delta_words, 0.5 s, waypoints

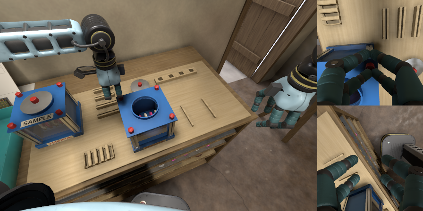R 304 353 217, 0 100 0, -13 0 -99, 36, tips 18 -26 131, 19 26 131, -19 26 131, -19 -26 131. L -160 398 336, -7 100 -2, -28 0 96, 0, tips 19 6 131, 19 -7 131, -19 -4 129, -19 9 131. Base. Head 7 54. Camera 1456, 0 81 59, 100 0 0

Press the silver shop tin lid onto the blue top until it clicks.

R left 1 up 1 near 1 open 1t500501500i500500500m500500499r500500500 L up 33 near 1 tipleft 1t500499499i500504499m500502500r500495498
